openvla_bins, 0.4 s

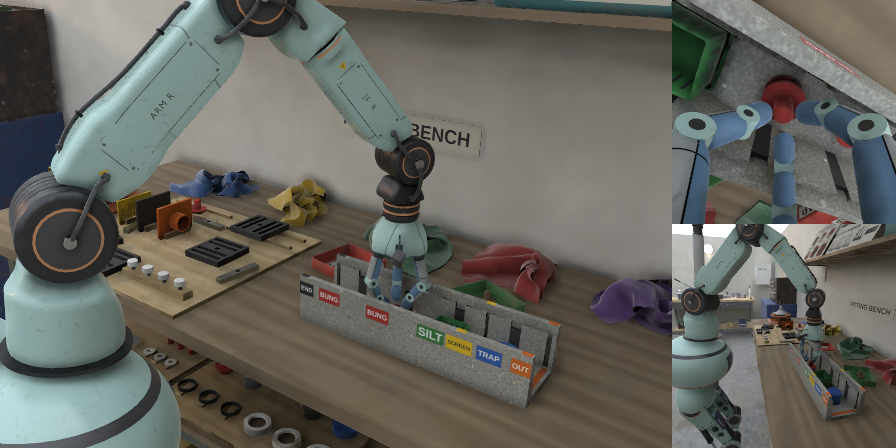R 103 126 1146, -2 93 38, -81 -24 54, 22, tips 0 -19 146, 17 10 147, -16 9 147. Base. Camera 616, 2 -93 -37

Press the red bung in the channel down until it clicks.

128 128 128 128 128 128 14 128 133 128 122 125 128 134 125 128 128 128 128
